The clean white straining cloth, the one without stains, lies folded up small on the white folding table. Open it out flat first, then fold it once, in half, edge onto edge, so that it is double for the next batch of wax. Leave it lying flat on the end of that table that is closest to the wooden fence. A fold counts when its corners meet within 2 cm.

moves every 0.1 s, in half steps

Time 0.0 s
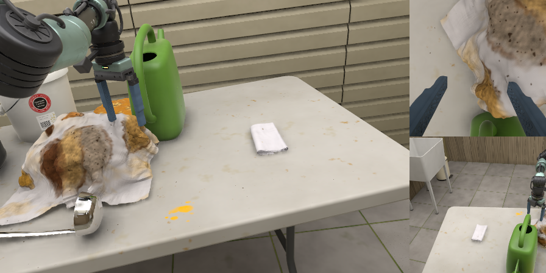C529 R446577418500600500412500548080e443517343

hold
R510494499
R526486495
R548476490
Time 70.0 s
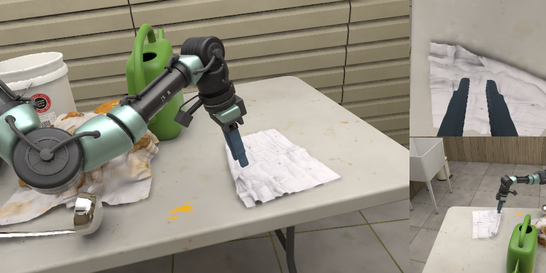C529 R510596398521597508462500593022e442554341

R513472571500500504500
R510480553
R506490529500500500500
hold
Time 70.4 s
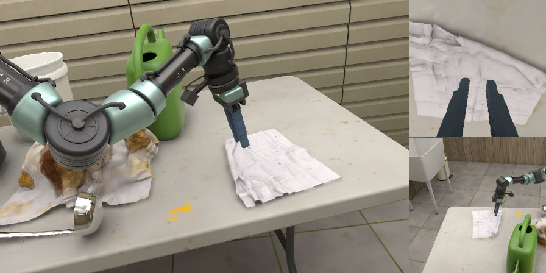C529 R511593408519598508462500593022e450548348

hold
hold
hold
R508506517499506502494e508498521
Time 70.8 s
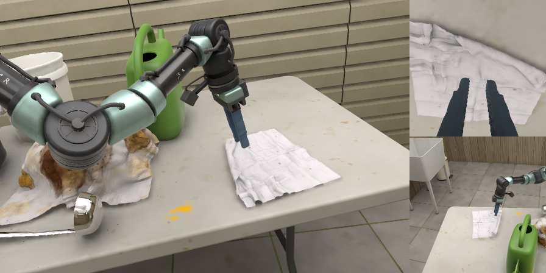C529 R512593408519598508463500593021e450548348

R519514537500514504487e522490544
R529522560499522506500e535476566
R535528573498528508500e540464585
R534534579497528510500e536458599
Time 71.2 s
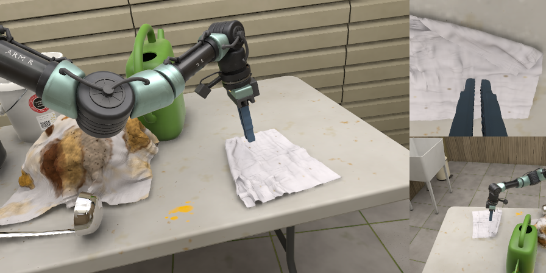C529 R518598422514599503480500598007e457544362

R529538579498526511492e526454607
R520544568499524509500
R506550555500520507500
R490544532500512504500
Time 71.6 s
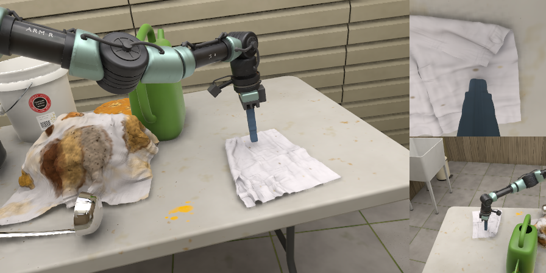C529 R521608436507600500496500600000e460534385

R476530509
R466516498
R458506496
R450500498500500507500
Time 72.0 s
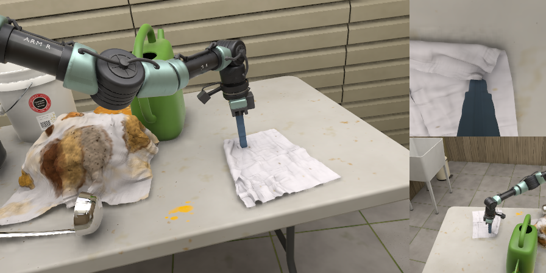C529 R513611435506600500496500600000e458540381

R445498497501500514500
R440496499500500523500
R434494497499500528500
R434496497498498522500
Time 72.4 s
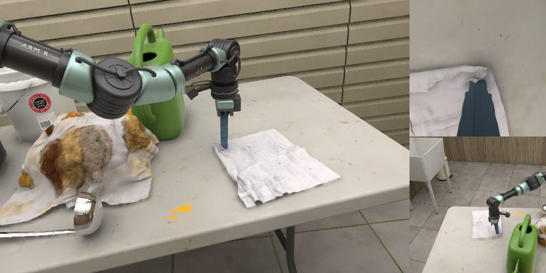C529 R499610435490599500496499600000e457543378

R434500497499500513500
R432500496
R432500496
R434498497e475530471
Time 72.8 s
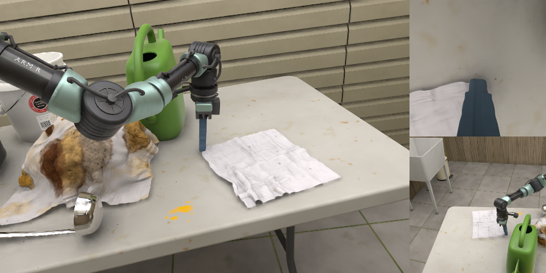C529 R484610434486599500497499600000e452550373

R438490495500498500512e481522474
R469464486500494496500e499504467
R507440474501490487524e522480457
R539436458501486479500e524472449
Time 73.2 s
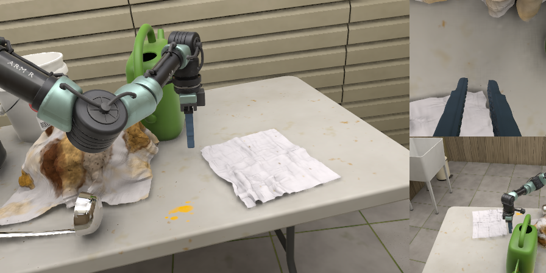C529 R481601430494600500491499600030e451551365

R553444451502484478514
R549456457503484480500
R539466467500488484500
R522482483501494491500
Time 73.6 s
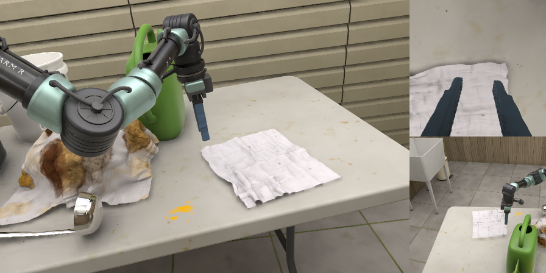C529 R490592422508600502481500598040e453547355

R508494495
hold
R500500500
R501502498
R509506482499498497500
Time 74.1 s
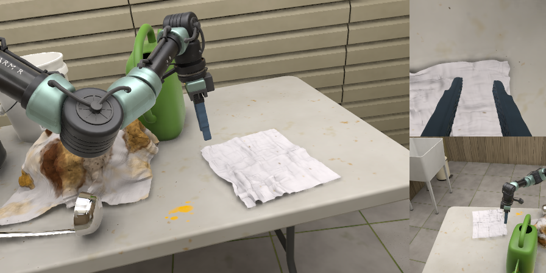C529 R491592421508600502480500598040e453547354

R517512461499496497497
R527518439502494497500
R535522423502492497500
R538524415500490496500
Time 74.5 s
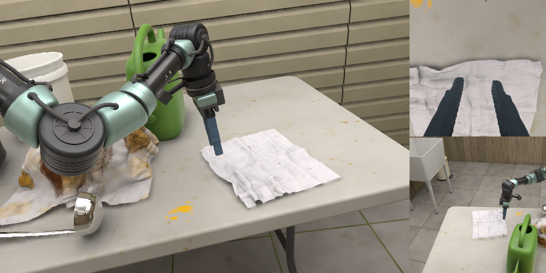C529 R497596407511599503475499597037e449548345

R539526413500490496496
R539528416501490494500
R540532419501490494500
R540542431500492496500
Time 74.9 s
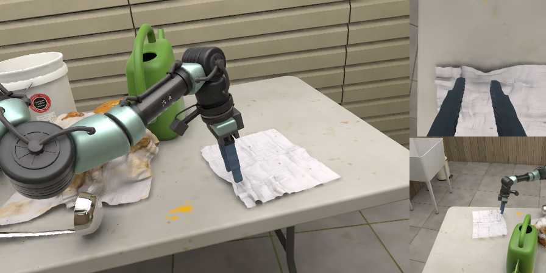C529 R506603389515599506468499595033e443549334

R538548446500494496500
R523542470
R508532491501498498504
R494518499
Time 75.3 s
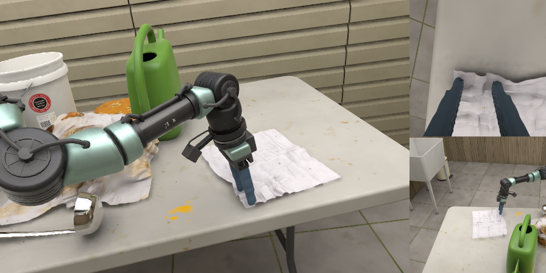C529 R510611383516598507465499594037e441550332

R486504496500500500505
R483502494
R483502494499500502504
R480502495
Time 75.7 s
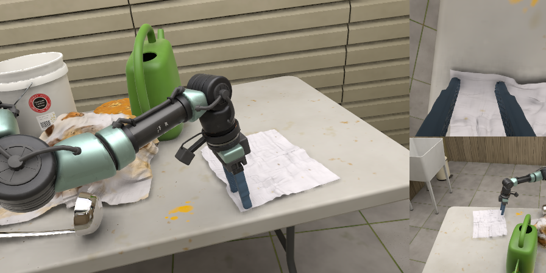C529 R507611382516599506465500594046e438551331

R482500496500500500500
R488486497500494500500
R496468500500486500497
R503462502500476500500
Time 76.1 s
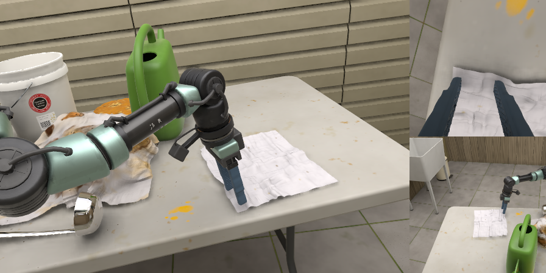C529 R504607381516598507458500591043e437551329

R510466503499470502500
R515476507499468502500
R516486508497468501500
R517490506497468501500
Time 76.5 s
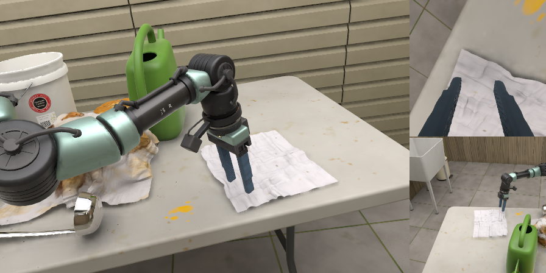C529 R508602383513599509437501578043e442545328

R517492506497466501496
R517492506497466501500e518492513
R517492506497468501494e514502520
R516492508499468502500e517496518
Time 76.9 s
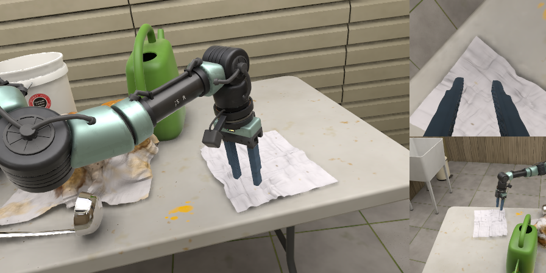C529 R512600384510599510420502560037e446543330

R516490508499468502500e518490516
R517490506497468501500e518488516
R517492506497468501496e518490516
R517492506497468501500e518490516
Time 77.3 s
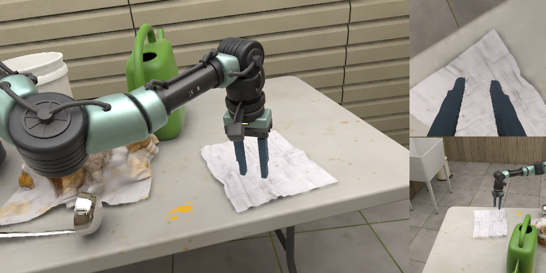C529 R515599385506599511408501538033e450541334

R517490506497468501500e517490518
R517490506497466501500e514494523
R515492507497466501496e513496524
R516494508497468501500e515490521
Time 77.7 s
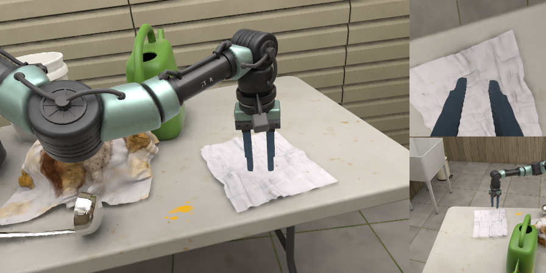C529 R519597387502599510401501514029e454539339

R517492506497468501500e520482517
R517490506497468501500e518486520
R517490506498468499496e516490524
R517492506497468501500e514486523
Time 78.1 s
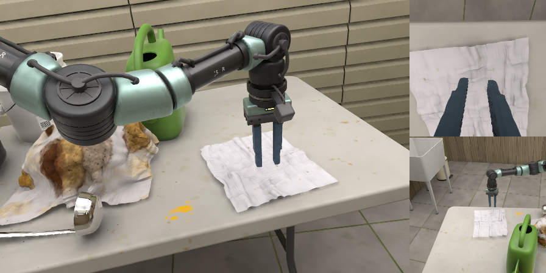C529 R523595388500600508401501489025e458536343

R517492506497468501500e517482522
R515492507497472501500e513488522
R511494505500476500500e509496520
R506496501500486500500e504500512
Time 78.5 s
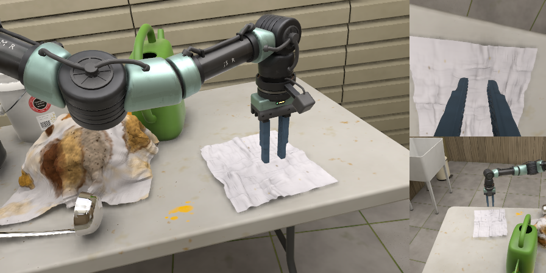C529 R526593389497600507405500469025e461533348

hold
hold
R505514491498500499500
R510530483497502498500
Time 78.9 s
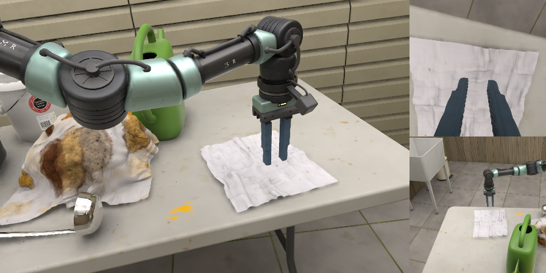C529 R526595388498600506405500469025e461533349

R514548473494502499500
R518560466492502498500
R518558471492502498500
R512552479495502497500
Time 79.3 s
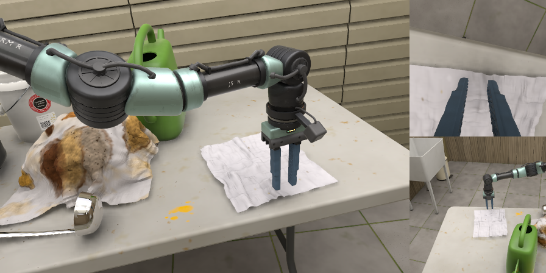C529 R530607382499600501405499470025e462534352

R507538488
R502526497498500499500
R500512500
R500504500
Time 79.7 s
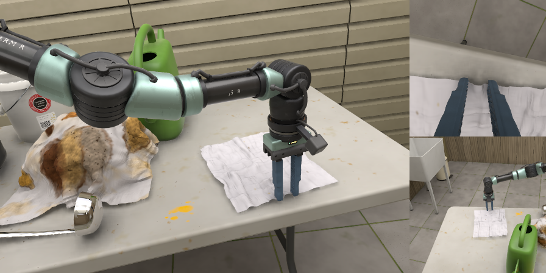C529 R530612381500600500404500470025e461535354

R500502500500500500497
R500502500500500500492
hold
hold
hold
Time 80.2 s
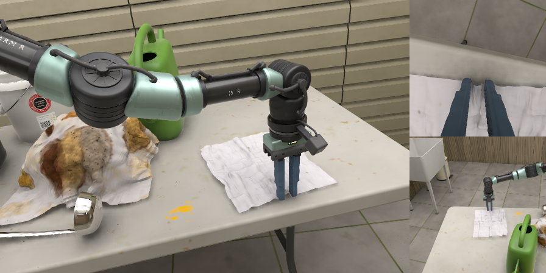C529 R531612381500600500404500470017e461535354

R500502500500500500494
hold
hold
hold
R498502499500500500496
